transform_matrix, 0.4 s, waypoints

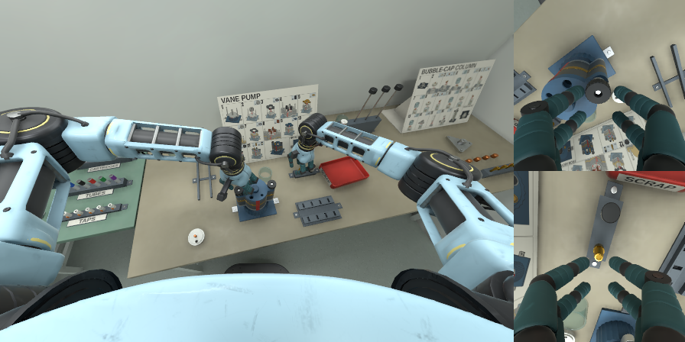R 527 -174 854, 0 0 -100, -89 -45 0, 22, tips 18 -19 131, 19 19 131, -19 19 131, -19 -20 131. L 392 54 950, 13 -5 -99, 37 93 0, 35, tips 18 25 131, 19 -26 131, -19 -25 131, -19 25 131. Base. Head 0 57. Camera 124 0 1448, 54 0 -84, 0 -100 0
right matrix: 0.453 -0.891 -0.002 0.527 -0.891 -0.453 0.003 -0.174 -0.003 0.001 -1.000 0.854; gripper: 0.022; thumb: 0.018 -0.019 0.131; index: 0.019 0.019 0.131; middle: -0.019 0.019 0.131; ring: -0.019 -0.020 0.131
left matrix: -0.921 0.367 0.130 0.392 0.363 0.930 -0.049 0.054 -0.139 0.002 -0.990 0.950; gripper: 0.035; thumb: 0.018 0.025 0.131; index: 0.019 -0.026 0.131; middle: -0.019 -0.025 0.131; ring: -0.019 0.025 0.131
base: 0.000 0.000 0.000
head: -0.001 0.995

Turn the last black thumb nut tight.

right matrix: 0.454 -0.891 -0.002 0.527 -0.891 -0.454 0.002 -0.174 -0.003 0.001 -1.000 0.854; thumb: 0.018 -0.019 0.132; middle: -0.019 0.020 0.131
left matrix: -0.960 0.242 0.139 0.393 0.240 0.970 -0.031 0.056 -0.142 0.004 -0.990 0.950; thumb: 0.018 0.026 0.131; index: 0.019 -0.025 0.131
head: -0.003 0.996
